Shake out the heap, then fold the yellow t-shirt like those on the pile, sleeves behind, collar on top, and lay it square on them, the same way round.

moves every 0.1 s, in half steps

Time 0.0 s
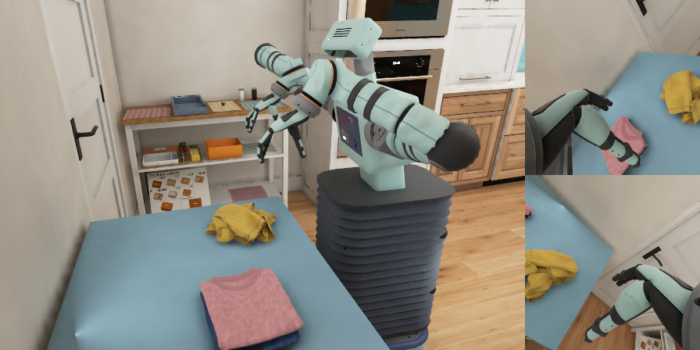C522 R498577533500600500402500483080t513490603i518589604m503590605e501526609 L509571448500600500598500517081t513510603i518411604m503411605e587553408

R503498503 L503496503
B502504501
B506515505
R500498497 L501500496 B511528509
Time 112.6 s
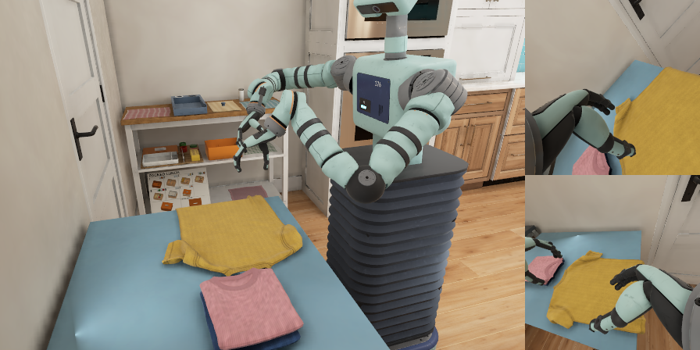C522 R492587527542557429412545484065t513500605i518578605m503578606e514552634 L489591483492600498596509527065t513499605i518422605m503422605e558587442

R568432447437538393500e506508506
R554422455440544382500e506506506
R534420466443548371500e506508506
R510422479446548359500e507510507
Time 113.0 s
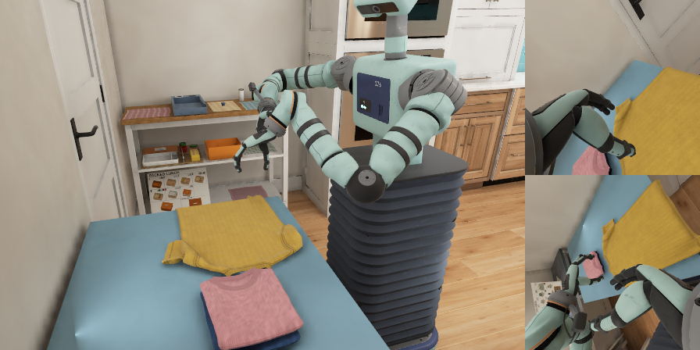C522 R503568516529480406470591472065t513500605i518578605m503578606e516553635 L489591483492600498596509527065t513499605i518422605m503422605e558587442

R487432490449548351500e507512504
R467450501452550345500
R452474511453550341500
R442496518453550341500
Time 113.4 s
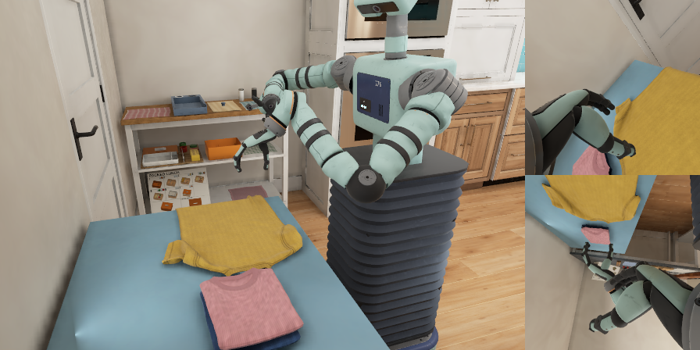C522 R493557517449458425550557435065t513500605i518578605m503578606e517554636 L489591483492600498596509527065t513499605i518422605m503422605e558587442

R438518522453552347500e499516493
R440538525452556354500e494514489
R447550526453560364500e492518483
R460562525457562374500e487520476
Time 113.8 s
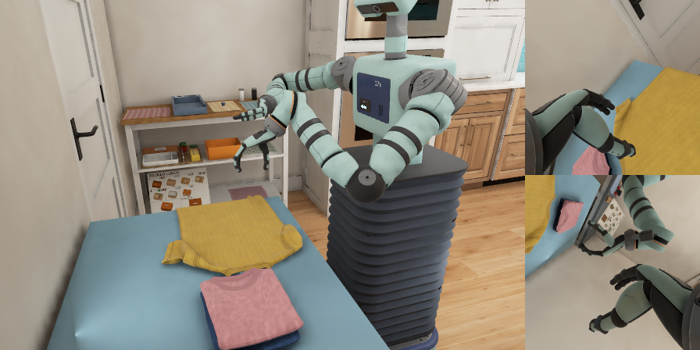C522 R478567524411525463530470409065t513500605i518578605m503578606e516558634 L489591483492600498596509527065t513499605i518422605m503422605e558587442

R476568524463564385500e486522472
R493568524468566396500e485520467
R508566523475564409500e485518467
R520562523482560422500e486518469
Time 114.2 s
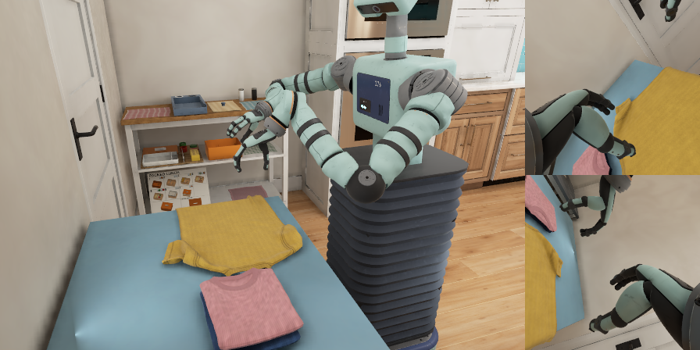C522 R476585530443581486452454425065t513500605i518578605m503578606e514562628 L489591483492600498596509527065t513499605i518422605m503422605e558587442

R527554521489554432500e489516469
R532544519495548443500e489512472
R534534517499542453500
R532524516503536463500
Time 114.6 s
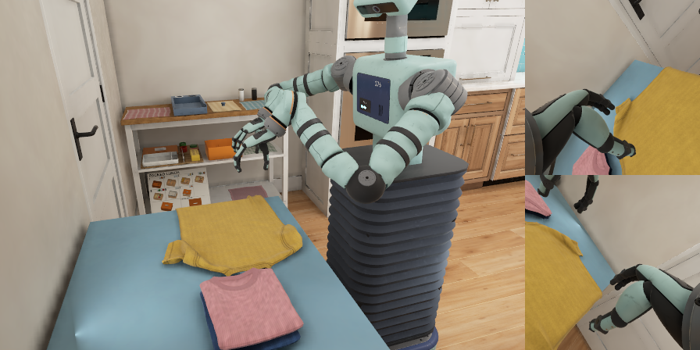C522 R484597535481598495414481453065t513500605i518578605m503578606e512566623 L489591483492600498596509527065t513499605i518422605m503422605e558587442

R530516513503530472500
R525512509503522477500
R520508509504516484500e497508486
R514504506504512490500e500510489
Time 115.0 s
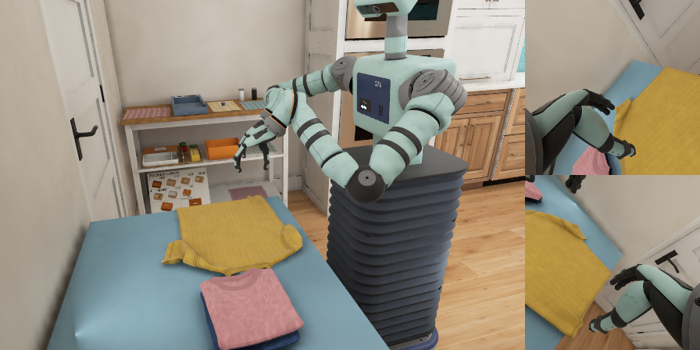C522 R489600538498600499405498470065t513500605i518578605m503578606e510567619 L489591483492600498596509527065t513499605i518422605m503422605e558587442

hold
R503498500
hold
R503498500500500500500
hold
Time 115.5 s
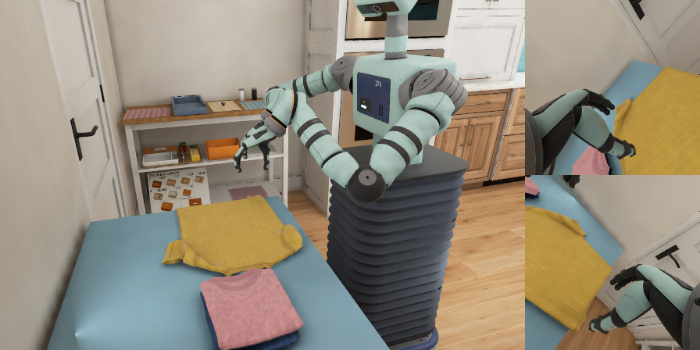C522 R490601538500600500404500472065t513500605i518578605m503578606e510567619 L489591483492600498596509527065t513499605i518422605m503422605e558587442

R503498500t500503500i500497500m500497500 L507500499t500497500i500504500m500504500
R506504500t500508500i500491500m500491500 L524512493t500491500i500505500m500505500
R509510497t500511500i500489500m500489500 L540522489t500491500i500505500m500505500
R511516494500498503500t500510500i500489500m500489500 L548530489500502500500t500496500i500505500m500505500
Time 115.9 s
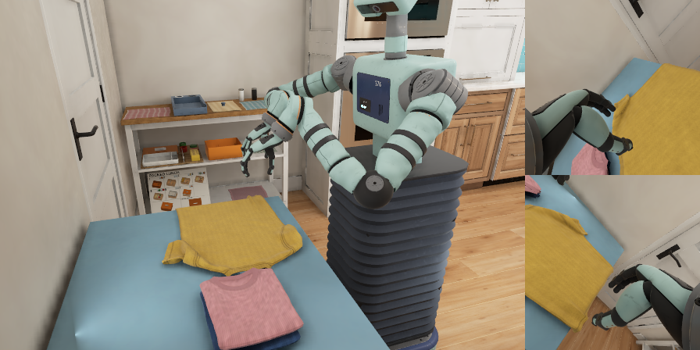C522 R491602538500600500404500472050t513507605i518570606m503570606e511568618 L494594482491600498596509527054t513493605i518426605m503426605e562589440

R511522494499498504500t500508500i500495500m500494500 L550536488t500497500i500505500m500505500
R513528496t500503500i500497500 L552542488500502500500t500497500i500503500m500501500
R511534497499498504500t500503500 L552548488500502500500t500501500i500501500m500501500
R511540497499498504500t500502499i500496499m500498499 L551556489500504500500t500498500i500503500m500502500
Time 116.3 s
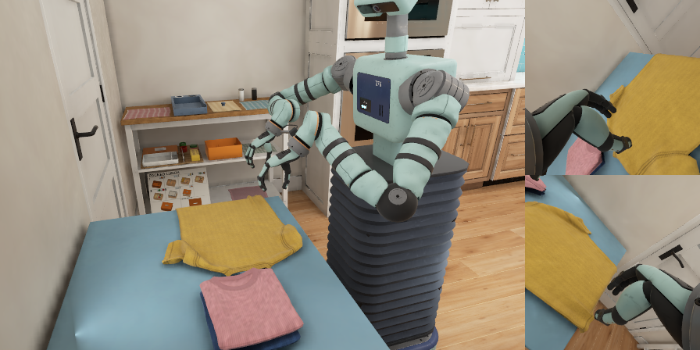C522 R493610537497600499404497471037t513514605i518564605m503564606e513573619 L506606479491600498596509525048t513491605i518431605m503430605e575595435

R511546497499498504500t500501500i500499500m500499500 L550560491t501489498i500508499m500505499
R510550499499496504500 L544564493500504497500t500500499i500501500m500501500
R508554500499498504500 L537564495t500502500
R506556500 L530564496500502500500e544504482
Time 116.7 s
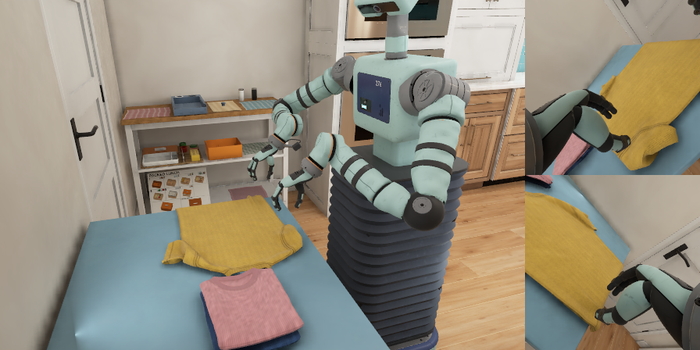C522 R495623536494600498405494469036t513515605i518563606m503563606e518580619 L515620477492600498597509523044t513488604i518433605m503432605e588598430

R506556500499500501500 L525562497e535502485
R504554501 L518558499e530504493
R503552503 L514552500e524504499
R504548501 L511548500e518504499
